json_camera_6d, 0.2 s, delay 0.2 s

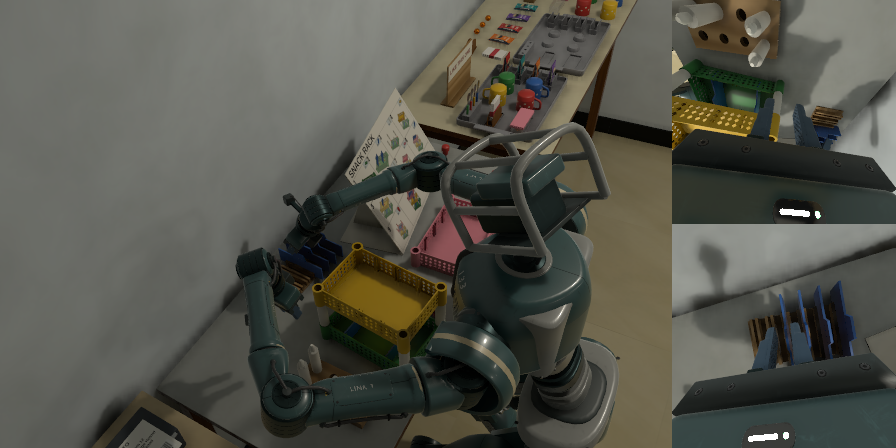R -111 60 1664, -32 45 84, 56 -62 55, 20. L -103 193 1384, 27 53 80, -79 -36 50, 28. Base. Camera 1291, -10 -71 -70
{"right": {"position": [-0.111, 0.060, 1.664], "rotation": [-0.764, -0.643, 0.055, 0.562, -0.621, 0.546], "gripper": 0.020}, "left": {"position": [-0.103, 0.193, 1.384], "rotation": [-0.553, 0.770, -0.318, -0.786, -0.357, 0.504], "gripper": 0.028}, "base": [0.000, 0.000, 0.000]}

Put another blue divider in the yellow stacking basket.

{"right": {"position": [-0.111, 0.062, 1.667], "rotation": [-0.755, -0.653, 0.063, 0.576, -0.615, 0.538], "gripper": 0.020}, "left": {"position": [-0.103, 0.193, 1.384], "rotation": [-0.553, 0.770, -0.318, -0.786, -0.357, 0.504], "gripper": 0.028}, "base": [0.000, 0.000, 0.000]}
